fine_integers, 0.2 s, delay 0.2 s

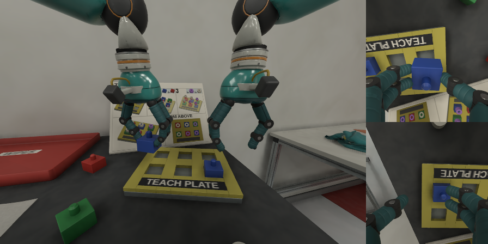R 459 -87 123, 1 2 -100, -9 100 2, 56, tips 0 -37 145, 12 36 147, -12 35 147. L 468 116 125, 16 -3 -99, 17 99 0, 38, tips 0 27 145, 12 -28 146, -12 -28 146. Base. Head 5 15. Camera 201 8 236, 96 8 -26, 9 -100 0
45861,-8656,12318,-1442,31303,279,5551,0,-3691,14527,1152,3610,14706,-1151,3531,14651,46814,11600,12471,2483,29657,-262,3825,0,2730,14518,1152,-2803,14643,-1152,-2807,14643,0,0,0,880,2623

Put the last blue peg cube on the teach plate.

42486,-13715,13308,-2976,31233,296,5569,0,-3718,14530,1151,3645,14710,-1152,3566,14655,52071,6865,11710,1014,29719,-107,2331,0,781,13838,1152,-1201,14243,-1151,-1205,14243,-12,24,0,875,2623
